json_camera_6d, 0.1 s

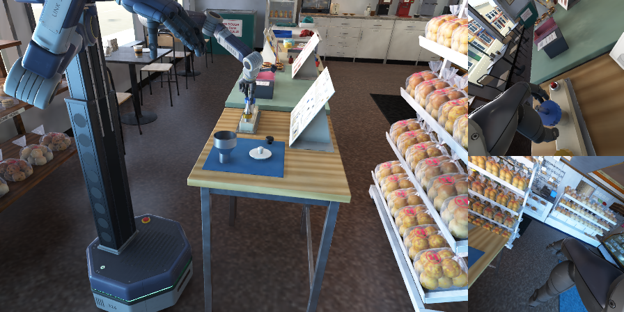R -124 -229 697, 21 78 59, 95 -2 -31, 96, tips 15 -12 123, 21 106 124, 4 106 125, -13 107 122, -28 104 102. L 78 -279 1577, -2 88 48, 12 48 -87, 63, tips 15 -8 124, 24 -85 125, 6 -85 126, -10 -40 66, -21 -39 60. Base. Camera 1460, 2 -88 -48
{"right": {"position": [-0.124, -0.229, 0.697], "rotation": [0.225, -0.627, 0.745, 0.951, -0.023, -0.307], "gripper": 0.096, "thumb": [0.015, -0.012, 0.123], "index": [0.021, 0.106, 0.124], "middle": [0.004, 0.106, 0.125], "ring": [-0.013, 0.107, 0.122], "little": [-0.028, 0.104, 0.102]}, "left": {"position": [0.078, -0.279, 1.577], "rotation": [0.993, -0.036, 0.116, 0.119, 0.480, -0.869], "gripper": 0.063, "thumb": [0.015, -0.008, 0.124], "index": [0.024, -0.085, 0.125], "middle": [0.006, -0.085, 0.126], "ring": [-0.010, -0.040, 0.066], "little": [-0.021, -0.039, 0.060]}, "base": [0.000, 0.000, 0.000]}

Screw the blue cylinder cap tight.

{"right": {"position": [-0.125, -0.230, 0.698], "rotation": [0.225, -0.628, 0.745, 0.952, -0.022, -0.307], "gripper": 0.096, "thumb": [0.015, -0.012, 0.123], "index": [0.021, 0.106, 0.124], "middle": [0.004, 0.106, 0.125], "ring": [-0.013, 0.107, 0.122], "little": [-0.028, 0.104, 0.102]}, "left": {"position": [0.078, -0.279, 1.577], "rotation": [0.992, -0.042, 0.120, 0.125, 0.479, -0.869], "gripper": 0.063, "thumb": [0.014, -0.008, 0.124], "index": [0.024, -0.085, 0.125], "middle": [0.006, -0.086, 0.126], "ring": [-0.010, -0.040, 0.066], "little": [-0.021, -0.039, 0.060]}, "base": [0.000, 0.000, 0.000]}
